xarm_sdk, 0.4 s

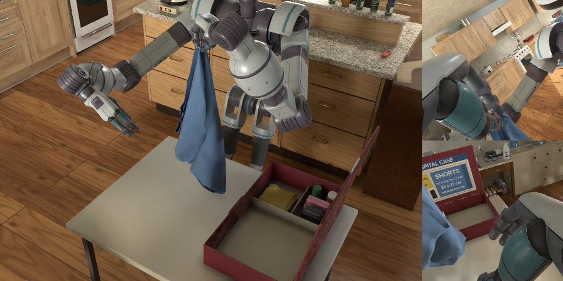R 713 -119 390, -53 37 -76, 57 82 0, 60, tips 21 18 153, 30 98 154, 6 99 154. L 553 94 691, -25 -44 -86, 43 75 -50, 0, tips 23 -46 153, 31 -63 155, 7 -60 153. Base. Camera 1746 852 1360, -68 -41 -60, -52 85 1
right.set_servo_cartesian([712.9, -119.0, 390.0, -179.8, -40.4, 145.1])
right.set_gripper_position(428)
right.move_thumb(20.8, 18.0, 153.1)
right.move_index(29.8, 98.1, 154.5)
right.move_middle(5.8, 98.6, 154.2)
left.set_servo_cartesian([553.1, 93.8, 691.1, -149.8, 0.0, 150.2])
left.set_gripper_position(0)
left.move_thumb(22.6, -46.5, 153.0)
left.move_index(30.9, -63.2, 154.9)
left.move_middle(6.8, -60.2, 153.5)
base.move(0.0, 0.0, 0.0)

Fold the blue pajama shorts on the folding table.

right.set_servo_cartesian([710.4, -107.5, 394.2, -179.3, -41.4, 146.7])
right.set_gripper_position(353)
right.move_thumb(20.8, 25.0, 153.1)
right.move_index(29.8, 92.1, 154.5)
right.move_middle(5.8, 93.6, 154.2)
left.set_servo_cartesian([552.9, 93.9, 691.8, -149.8, 0.1, 150.1])
left.set_gripper_position(1)
left.move_thumb(25.0, -74.6, 141.3)
left.move_index(29.0, -43.5, 145.7)
left.move_middle(6.6, -52.8, 149.4)
base.move(-0.1, 0.1, 0.0)
